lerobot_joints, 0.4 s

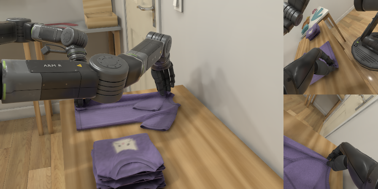R joints 89 1 -74 46 81 -57 -31, 668 76 30, 14 -6 -99, 37 93 0, 1, tips 14 37 125, 21 53 126, 1 52 126, -12 48 122, -27 49 109. L joints 88 56 -85 119 107 -61 -44, 381 126 29, 0 0 -100, 17 99 0, 0, tips 16 -38 126, 23 -51 126, 8 -51 126, -12 -47 122, -28 -49 109. Torso joints 181. Base. Camera 147 -993 489, 36 86 -37, 91 -40 -5
{"right_j1.pos": 88.6, "right_j2.pos": 0.9, "right_j3.pos": -73.9, "right_j4.pos": 46.2, "right_j5.pos": 81.2, "right_j6.pos": -57.1, "right_j7.pos": -30.8, "right_grip.pos": 1, "right_thumb_x.pos": 14.1, "right_thumb_y.pos": 36.5, "right_thumb_z.pos": 124.9, "right_index_x.pos": 20.9, "right_index_y.pos": 52.6, "right_index_z.pos": 126.3, "right_middle_x.pos": 1.2, "right_middle_y.pos": 52.0, "right_middle_z.pos": 125.5, "right_ring_x.pos": -12.5, "right_ring_y.pos": 47.7, "right_ring_z.pos": 122.1, "right_little_x.pos": -27.2, "right_little_y.pos": 48.8, "right_little_z.pos": 109.2, "left_j1.pos": 87.7, "left_j2.pos": 56.3, "left_j3.pos": -84.6, "left_j4.pos": 118.9, "left_j5.pos": 106.6, "left_j6.pos": -60.5, "left_j7.pos": -44.0, "left_grip.pos": 0, "left_thumb_x.pos": 16.1, "left_thumb_y.pos": -37.6, "left_thumb_z.pos": 125.6, "left_index_x.pos": 22.5, "left_index_y.pos": -51.4, "left_index_z.pos": 126.0, "left_middle_x.pos": 8.3, "left_middle_y.pos": -50.6, "left_middle_z.pos": 125.7, "left_ring_x.pos": -12.5, "left_ring_y.pos": -47.1, "left_ring_z.pos": 122.0, "left_little_x.pos": -27.9, "left_little_y.pos": -49.3, "left_little_z.pos": 108.9, "t1.pos": 180.6, "forward.pos": 0.0, "left.pos": 0.0, "turn_left.pos": 0.0}

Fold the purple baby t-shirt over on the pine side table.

{"right_j1.pos": 88.8, "right_j2.pos": -0.4, "right_j3.pos": -76.0, "right_j4.pos": 47.2, "right_j5.pos": 76.9, "right_j6.pos": -54.6, "right_j7.pos": -26.0, "right_grip.pos": 0, "right_thumb_x.pos": 20.5, "right_thumb_y.pos": 80.2, "right_thumb_z.pos": 100.1, "right_index_x.pos": 18.5, "right_index_y.pos": 27.4, "right_index_z.pos": 113.3, "right_middle_x.pos": 4.8, "right_middle_y.pos": 39.5, "right_middle_z.pos": 118.7, "right_ring_x.pos": -12.4, "right_ring_y.pos": 47.4, "right_ring_z.pos": 122.0, "right_little_x.pos": -27.1, "right_little_y.pos": 48.8, "right_little_z.pos": 109.2, "left_j1.pos": 87.0, "left_j2.pos": 57.8, "left_j3.pos": -84.3, "left_j4.pos": 118.1, "left_j5.pos": 107.6, "left_j6.pos": -61.2, "left_j7.pos": -46.6, "left_grip.pos": 0, "left_thumb_x.pos": 21.2, "left_thumb_y.pos": -82.8, "left_thumb_z.pos": 99.5, "left_index_x.pos": 17.5, "left_index_y.pos": -25.6, "left_index_z.pos": 113.0, "left_middle_x.pos": 5.3, "left_middle_y.pos": -39.1, "left_middle_z.pos": 119.1, "left_ring_x.pos": -12.5, "left_ring_y.pos": -46.8, "left_ring_z.pos": 121.9, "left_little_x.pos": -27.8, "left_little_y.pos": -49.5, "left_little_z.pos": 108.9, "t1.pos": 180.6, "forward.pos": -0.1, "left.pos": -0.1, "turn_left.pos": 0.0}
